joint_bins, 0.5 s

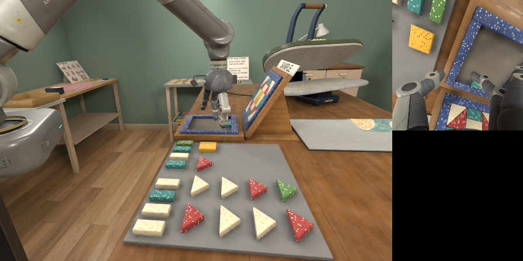R joints -8 40 5 85 -21 64 -88, 672 128 79, 1 0 -100, 9 100 0, 59, tips 0 -42 176, 30 123 158, 0 40 178, -30 125 157. Torso joints 790. Base. Camera 365 -609 340, 26 89 -36, 95 -30 -4

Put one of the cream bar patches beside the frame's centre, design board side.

165 94 145 190 127 96 53 99 128 128 128 128 129 127 128 128 128 128 128 128 128 128 128 128
